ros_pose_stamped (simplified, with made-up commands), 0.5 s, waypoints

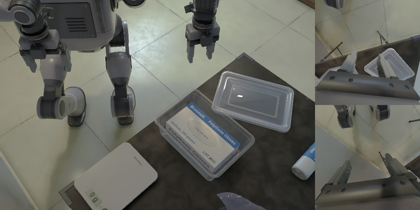R 341 2 164, 0 0 -100, 0 100 0, 94. L 263 466 110, 7 3 -100, -21 98 2, 56. Camera 942 292 829, -56 3 -83, 4 100 1
right_pose: {position: {x: 0.3413, y: 0.0015, z: 0.1642}, orientation: {x: 0.000, y: -1.000, z: 0.000, w: 0.000}}
right_gripper: {position: 0.0940}
left_pose: {position: {x: 0.2625, y: 0.4661, z: 0.1104}, orientation: {x: -0.106, y: 0.994, z: 0.012, w: 0.038}}
left_gripper: {position: 0.0560}

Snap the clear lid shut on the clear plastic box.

right_pose: {position: {x: 0.3414, y: 0.0016, z: 0.1639}, orientation: {x: 0.000, y: -1.000, z: 0.000, w: 0.000}}
left_pose: {position: {x: 0.2761, y: 0.5568, z: 0.0952}, orientation: {x: -0.363, y: 0.921, z: 0.049, w: 0.132}}
